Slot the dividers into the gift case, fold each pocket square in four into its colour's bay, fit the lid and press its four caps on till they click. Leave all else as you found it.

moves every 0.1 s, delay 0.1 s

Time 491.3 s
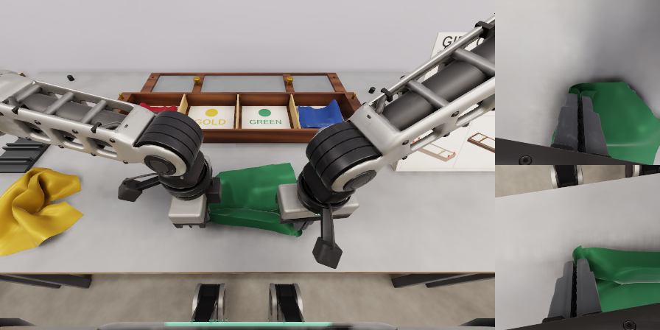C552 R526601284500600501400500490002e582503298 L478601289500600501499499600003e407533297 E500552

R500503498e502505502
Re501500500
R501500500 L500499500
R506499500e512506497
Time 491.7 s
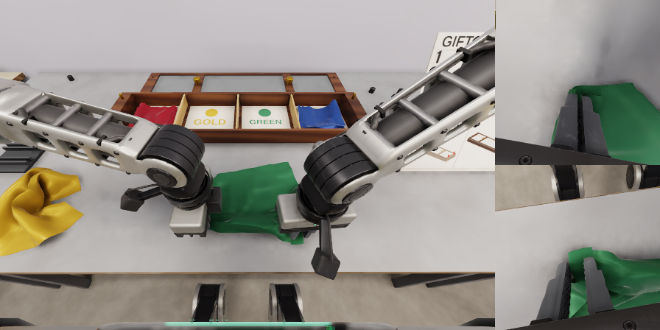C552 R526602283500600500400500491016e582504298 L478602288500600500499500600003e407534297 E500552

R512500500500500500503e523512495 L500500500
R515501500e527515493
R515500500e526514490
R514500500e521509490
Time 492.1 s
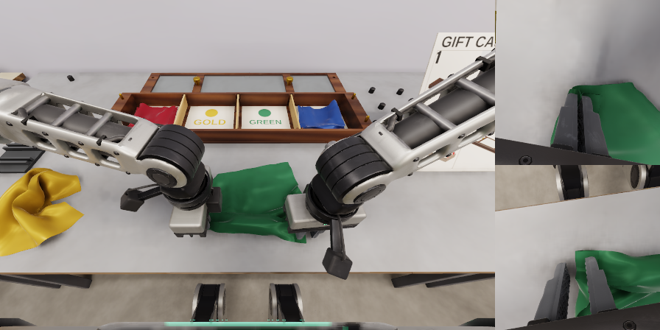C552 R531603283500600500400500490019e593511295 L478603288500600500499500600003e407534297 E500552

R513499500500499500505e520507489
R509494501500494500500e515501490
R504489502500489500504
R501486503500486500500
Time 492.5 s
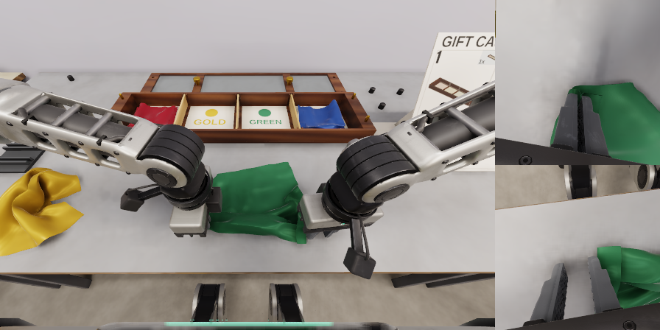C552 R536601283500600500401500484028e599511291 L478602288500600500499500600003e407534297 E500552

R501486503500486500504
R502486503500486499500
R502486503500486499504
R501486504500486500500
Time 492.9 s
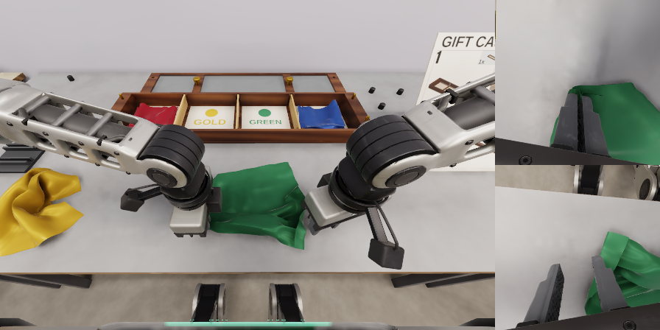C552 R537594284500600500407500463036e601507288 L478602288500600500499500600003e407534297 E500552

R501487503500487500500
R501492502500492500500
hold
R500500500
